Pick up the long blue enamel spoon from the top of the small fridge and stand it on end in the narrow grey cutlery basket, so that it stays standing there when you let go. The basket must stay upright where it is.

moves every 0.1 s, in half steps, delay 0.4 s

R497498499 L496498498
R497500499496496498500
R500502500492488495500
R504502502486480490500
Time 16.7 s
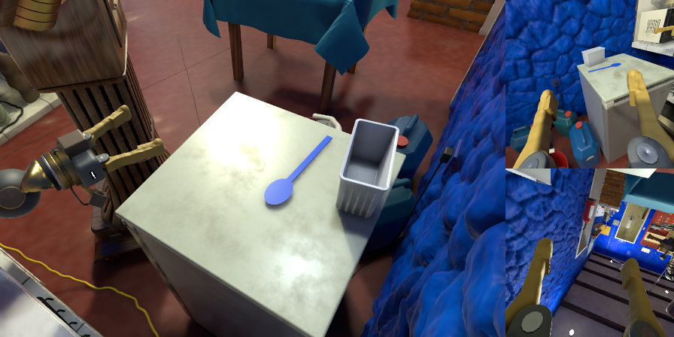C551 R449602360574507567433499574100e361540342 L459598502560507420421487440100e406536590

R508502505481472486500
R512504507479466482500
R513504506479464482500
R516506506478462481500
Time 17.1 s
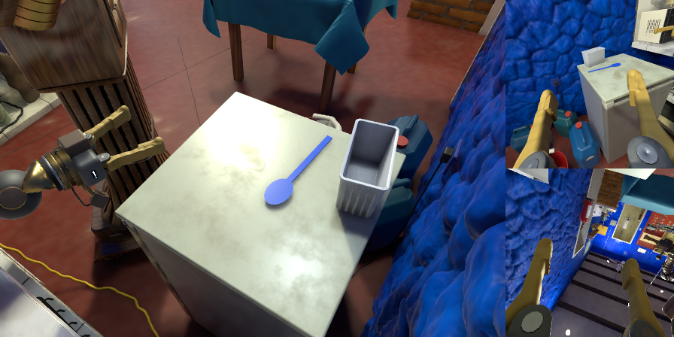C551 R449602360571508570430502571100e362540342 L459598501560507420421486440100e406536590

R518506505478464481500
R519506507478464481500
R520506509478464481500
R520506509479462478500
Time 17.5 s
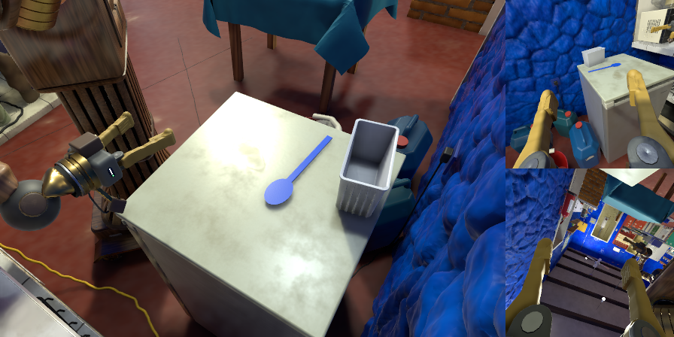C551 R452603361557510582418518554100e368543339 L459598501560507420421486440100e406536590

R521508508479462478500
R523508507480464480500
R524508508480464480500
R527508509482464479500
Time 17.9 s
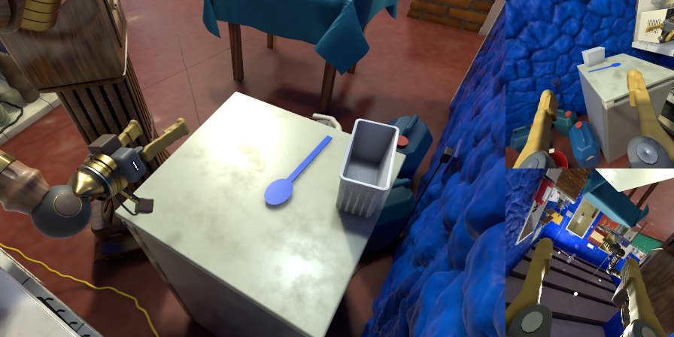C551 R456604363538516591411534531100e376548337 L459598501560507420421486440100e406536590

R527508509481464477500
R529510508483464477500
R529510508483462477500
R530510510483462477500
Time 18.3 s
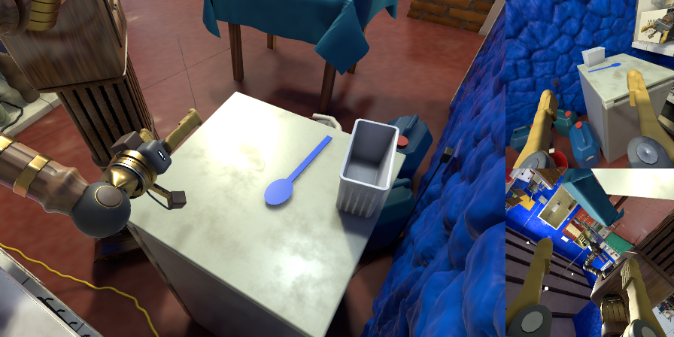C551 R460605364520524595413548506100e384552335 L459598501560507420421486440100e406536590

R531510508482462479500
R531510508482462479500
R531512508483462477500
R533514510483462477500
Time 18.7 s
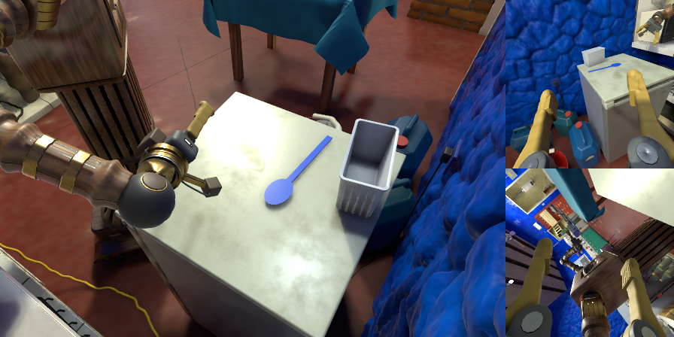C551 R466607366501532595422559481100e394558334 L459598501560507420421486440100e406536590

R534514509483462477500
R534512509483462477500
R537512510483462477500
R537514510483462480500
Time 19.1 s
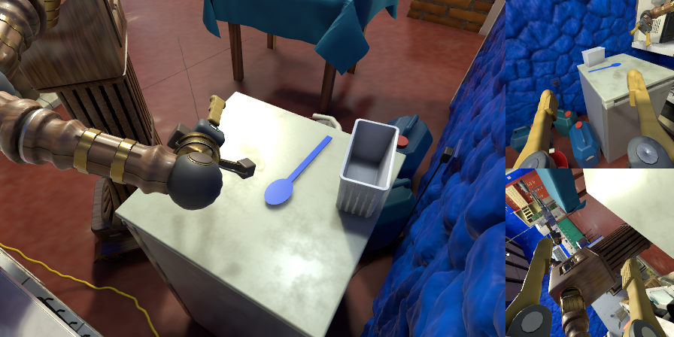C551 R472609367485543589438566458100e405565335 L459598501560507420421486440100e406536590

R537514510483462480500
R537516510483462480500
R535516511483460480500
R537518510481460481500e597506566
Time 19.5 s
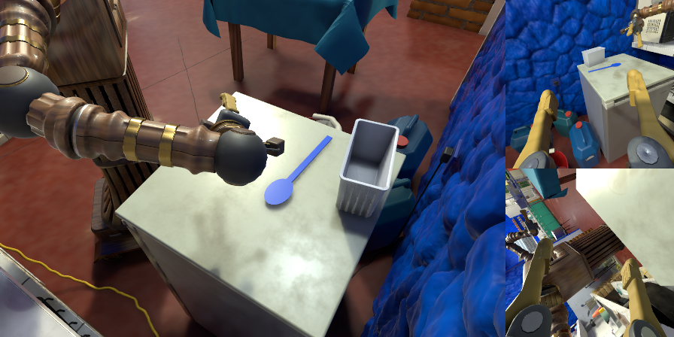C551 R479611369471554579460568439100e416570339 L459598501560507420421486440100e406536590

R538518511481460481500e596492569
R540516510481460481500e592484574
R539516509479460482500e590486578
R538516507479462482500e588484579
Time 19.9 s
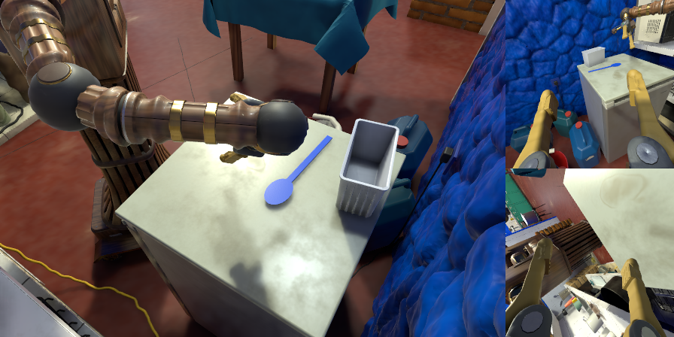C551 R487614370461566565484564425100e428573345 L459598501560507420421486440100e406536590

R538520507479462485500e583484585
R538520507477462486500e583484589
R537520505477460486500
R537518505474460486500
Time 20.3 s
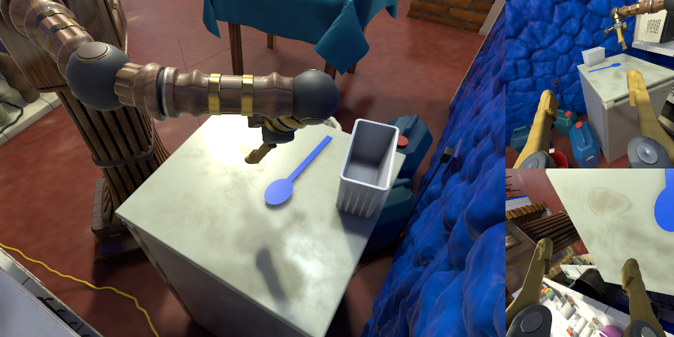C551 R495618372455577546510555417100e439570353 L459598501560507420421486440100e406536590

R534522505474462486500
R532524506474462488500
R531524504472464489500
R528524503470464490500
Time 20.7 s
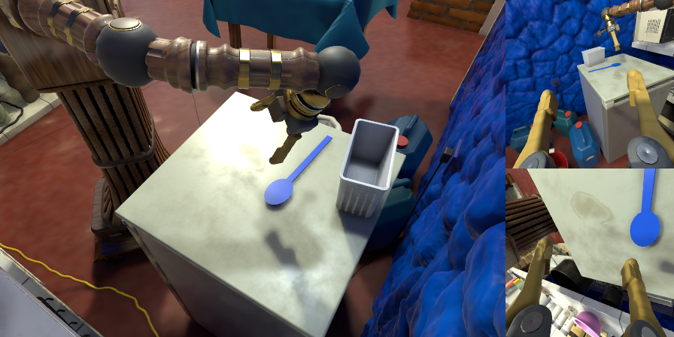C551 R503622372453585524534543416100e449567362 L459598501560507420421486440100e406536590

R527524502469464492500
R523524499469466492500
R522526498467468493500
R515524498470472493500
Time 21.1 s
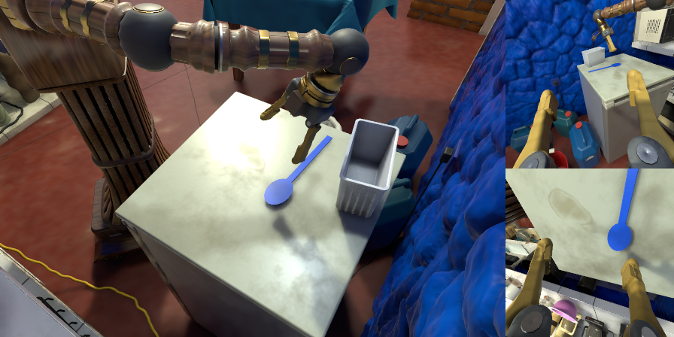C551 R511626373457590499555526421100e455565370 L459598501560507420421486440100e406536590

R511520498472476494500
R503512498481484496500
hold
hold
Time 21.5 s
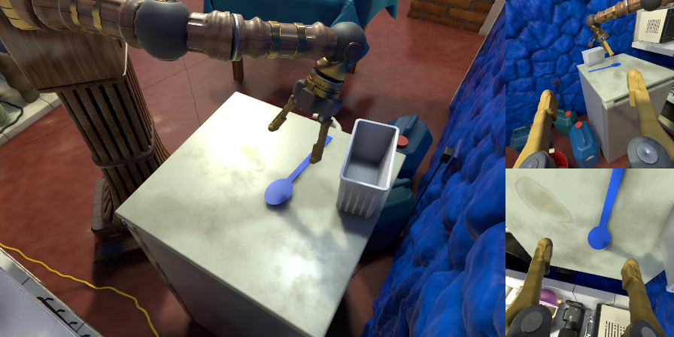C551 R517631373463589474572509431100e459565377 L459598501560507420421486440100e406536590

hold
hold
hold
hold
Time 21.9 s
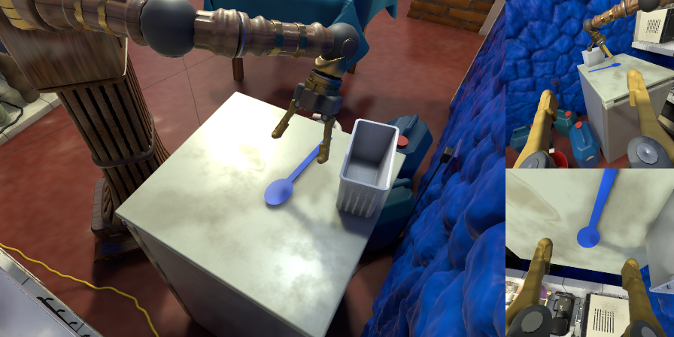C551 R519634373468587461578501437100e460566380 L459598501560507420421486440100e406536590

R487496499
hold
R487496499
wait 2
R485530495500500500460
R481566493500500500460
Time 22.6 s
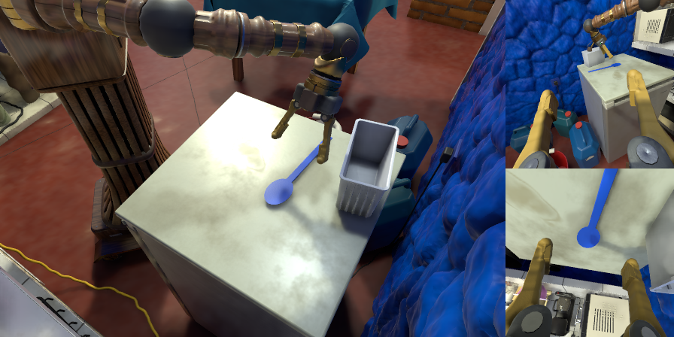C551 R519634373468587461578500437100e460566380 L459598501560507420421486440100e406536590

R480592491498500501460e519580559
R482592495500500500460
R483572496500500500465
R485548498
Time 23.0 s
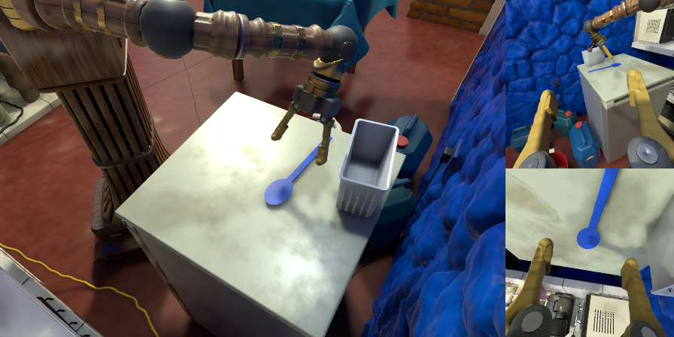C551 R518636372468587462578501437093e460566379 L458598502560507420421486440100e406536590

R487524501499498498500
R487512501
hold
hold
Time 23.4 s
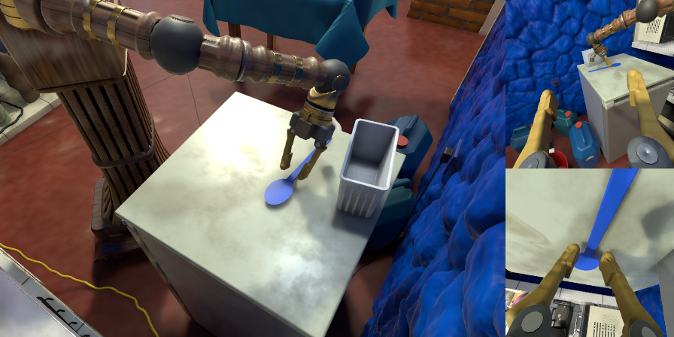C551 R518652371467586462578501437030e461576383 L459598501560507420421486440100e406536590

hold
R486500500500500500490
R486500500500500500490
R485498502500500500485
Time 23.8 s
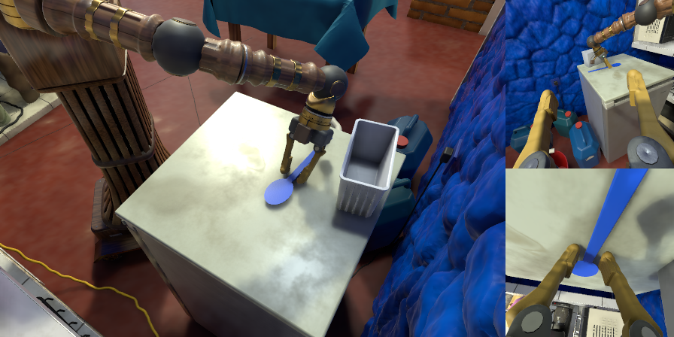C551 R518654371468586461578500437030e461578384 L458598502560507420421486440100e406536590

hold
hold
hold
hold
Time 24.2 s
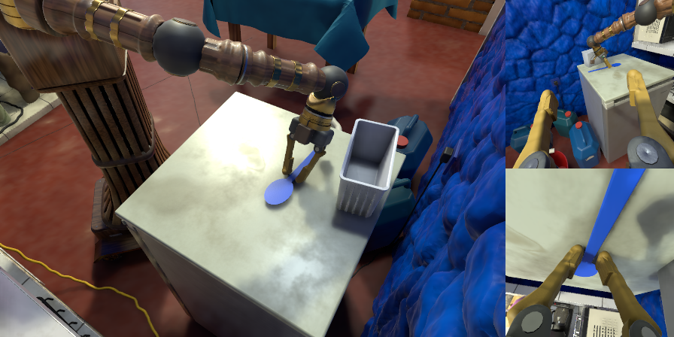C551 R518655371468587461578500437017e461578384 L458598502560507420421486440100e406536590

hold
R487476501
R488452500
R493418500504506491500
R497400502504512481500
R502402503508518471500e486458471
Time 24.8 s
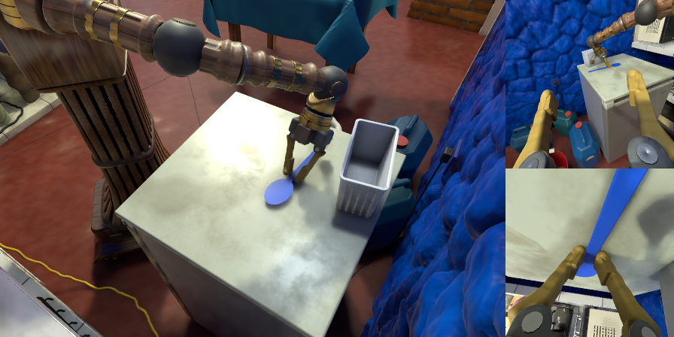C551 R518655371468587461578500437015e461578384 L459598501560507420421486440100e406536590

R506414501509522466500
R512426497511524465500
R514432496511524465500
R519436497511524465500
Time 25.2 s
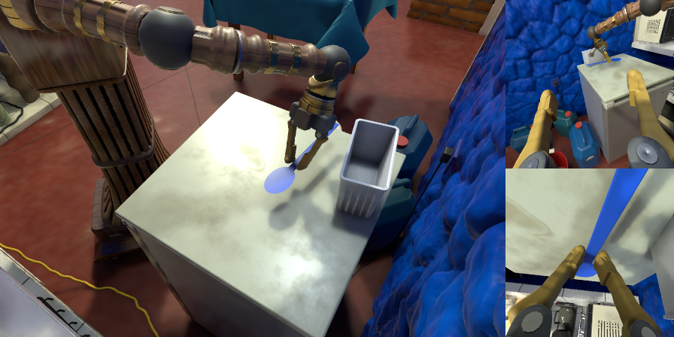C551 R518644371472589463575497434015e459570377 L459598501560507420421486440100e406536590

R521438496510526463500
R524440497510526463500
R526440496510524463500
R528442496510524463500
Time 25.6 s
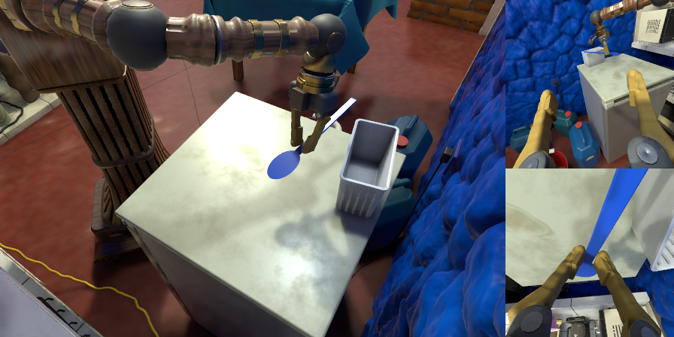C551 R522629371489596473562485423015e452563366 L459598501560507420421486440100e405536590

R530444495510524463500
R531448492510524463500e510500508
R532450494510524463500
R532454491510524463500
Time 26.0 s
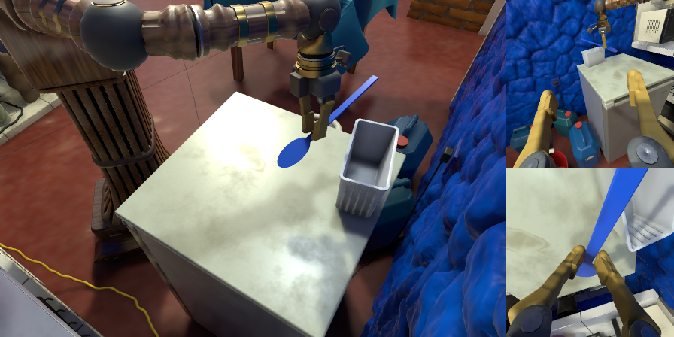C551 R527618370507597479545478414015e447558360 L459598501560507420421486440100e405536590

R535456492510524463500
R538460492510524463500
R538462492510524463500
R538466492510524463500
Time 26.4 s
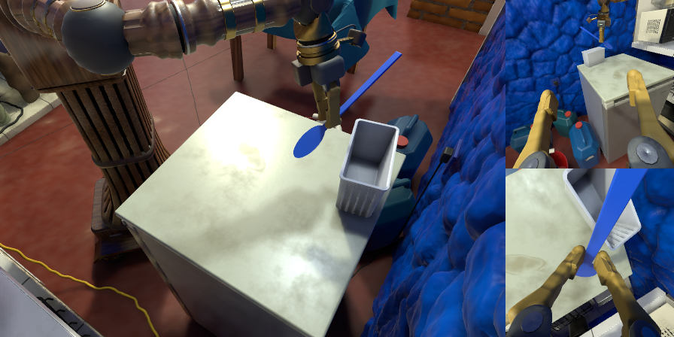C551 R533610369526595482526475407015e443557356 L459598501560507420421486440100e406536590

R537468491510524463500
R538474492510524463500
R540478491510524463500
R540482491510524463500
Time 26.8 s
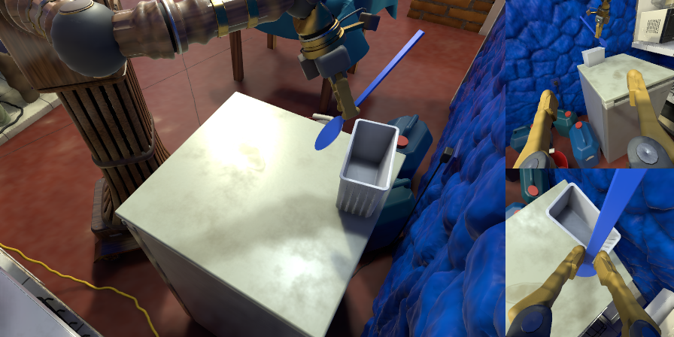C551 R541603368544588482506477403015e440557354 L459598501560507420421486440100e406536590

R540484491510524463500e532516527
R537488491510526463500
R537494491510524463500
R531498492508520469500
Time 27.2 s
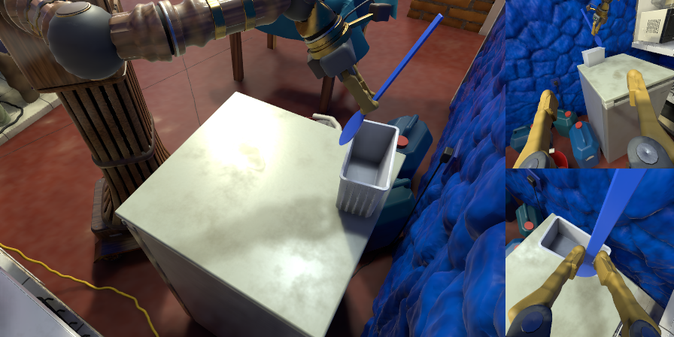C551 R549599366560577479487484402015e439557353 L459598501560507420421486440100e406536590

R523500495507516474500
R510500496504510483500
hold
hold
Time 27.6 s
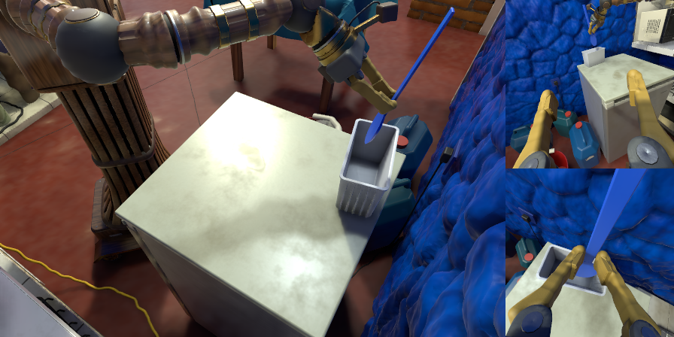C551 R556597365571566474472493404015e441559354 L459598501560507420421486440100e406536590

R494498499
hold
R494504499
R497536499
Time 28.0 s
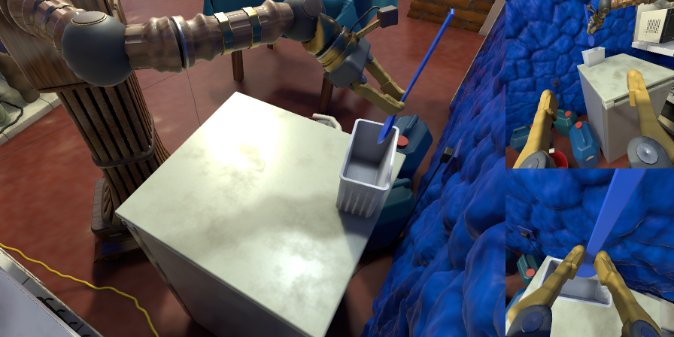C551 R559597364576558471464500407015e441561355 L459598501560507420421486440100e406536590

R499574498499500498500
R499602498498500497500
R498610497500500496500
R496610498500500496500e536554539
R496606498500500496500
R501586497
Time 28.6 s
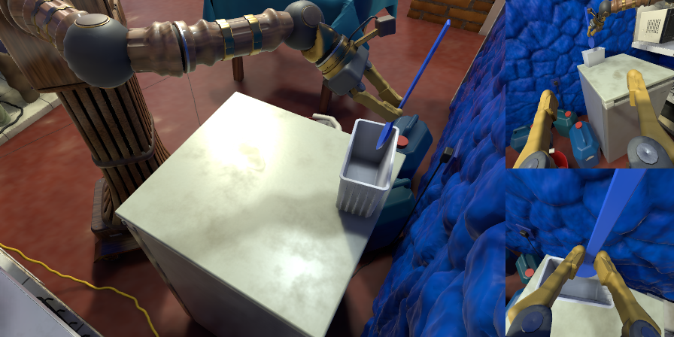C551 R560603364576558471464500407015e442562355 L458598501560507420421486440100e406536590

R504558495
R505532497
R501520497
hold
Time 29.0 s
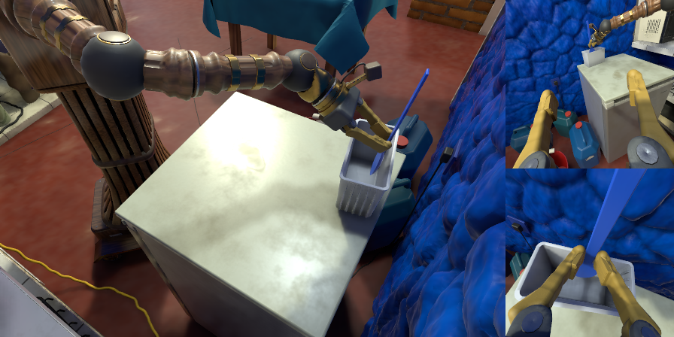C551 R560623364578555470464500407015e444570357 L459598501560507420421486440100e405536590

hold
hold
hold
R494500499500500500515
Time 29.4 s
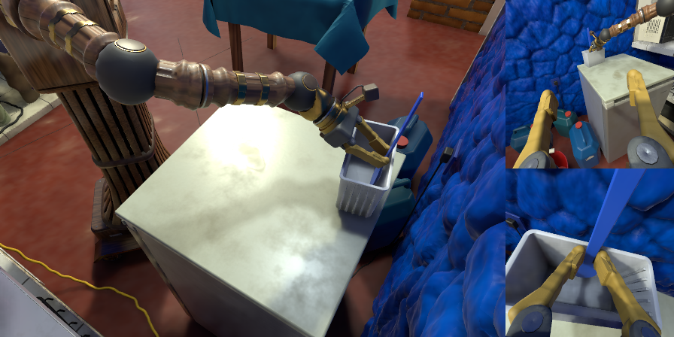C551 R562631363578555470464501407015e447573360 L459598501560507420421486440100e405536590

hold
hold
hold
hold
hold
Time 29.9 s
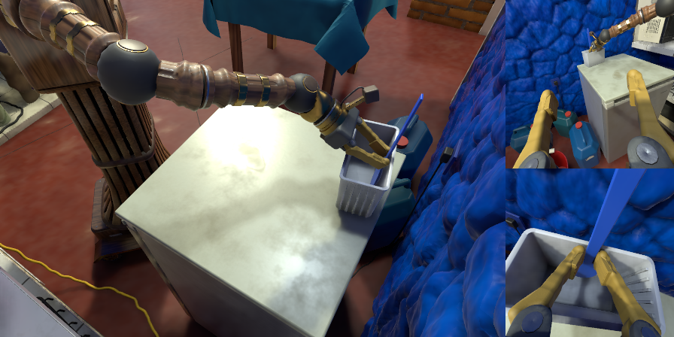C551 R562632363578555470464501407016e447574360 L459598501560507420421486440100e405536590

R489494502
R480484506
R464466511
R447442517
R432422524
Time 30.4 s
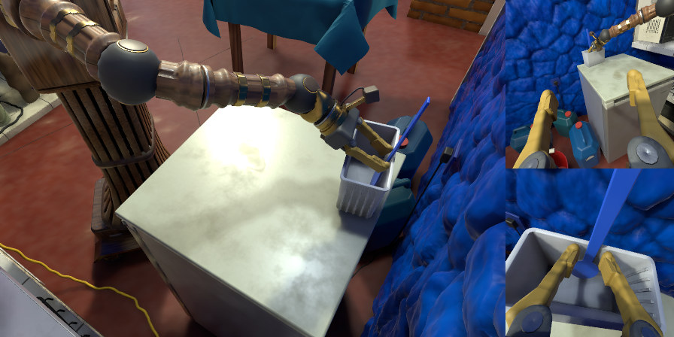C551 R562632363578555470464501407030e447574360 L459598501560507420421486440100e405536590

R423410528
R427412527
R437422524
R455444515
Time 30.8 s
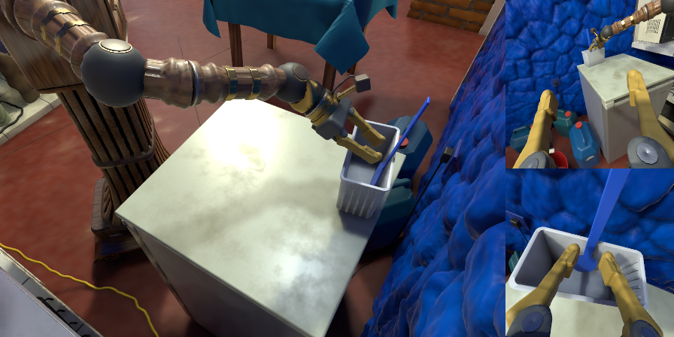C551 R556625365578554470464501407030e443571356 L459598501560507420421486440100e405536590

R474470507
hold
R496496500
hold
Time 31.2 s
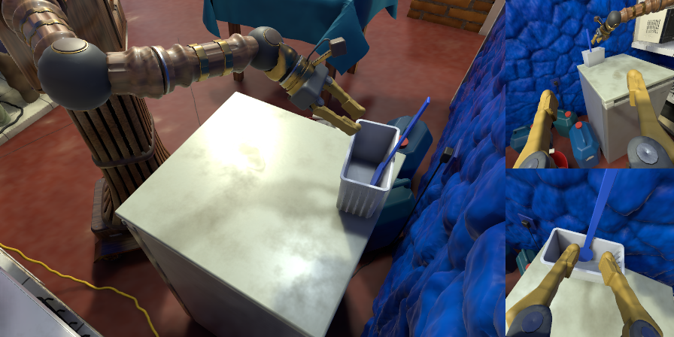C551 R545610370578554470464501407030e434566348 L459598501560507420421486440100e405536590

hold
hold
hold
hold
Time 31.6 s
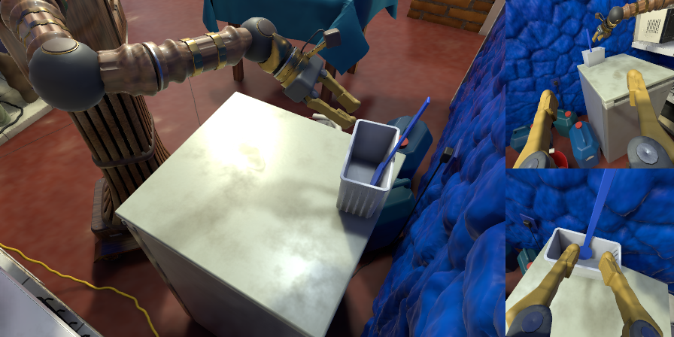C551 R543608370578555470464501407030e432565347 L459598501560507420421486440100e405536590

hold
hold
hold
hold
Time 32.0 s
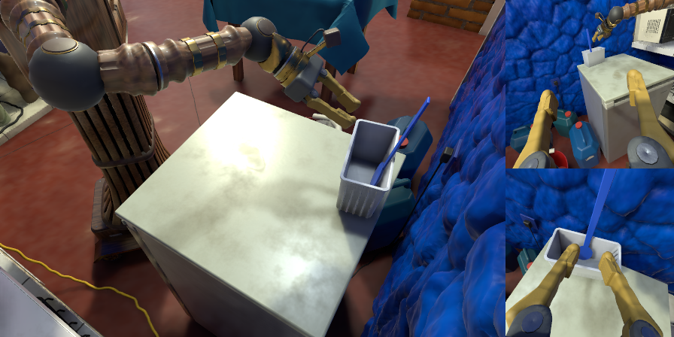C551 R543608370578555470464501407030e432565347 L459598501560507420421486440100e405536590

hold
hold
hold
hold
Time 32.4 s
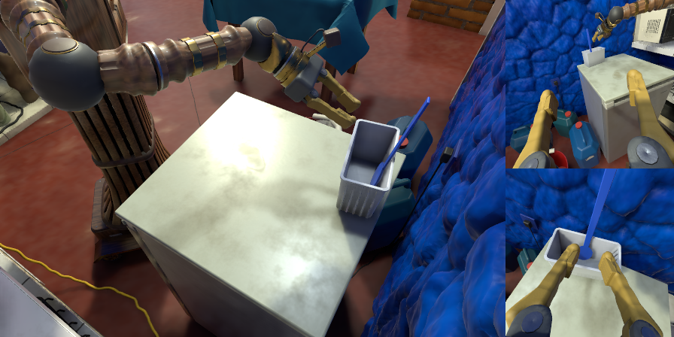C551 R543608370578555470464501407030e432565347 L459598501560507420421486440100e405536590

done
